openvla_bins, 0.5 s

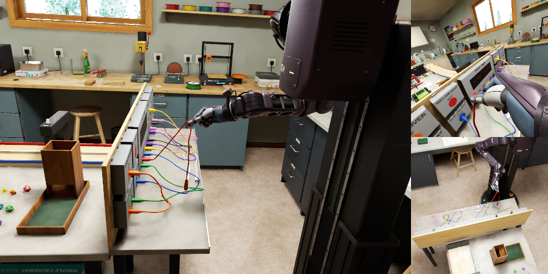R -43 -39 953, -81 58 -8, -35 -37 86, 0, tips 22 42 104, 14 41 105, 5 37 57, -8 34 51, -18 34 46. Base. Camera 611, 6 -93 -38

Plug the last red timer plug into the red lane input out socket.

129 128 128 127 128 127 0 128 128 128 128 128 128 128 128 128 128 128 128 128 128 128 128 128 128
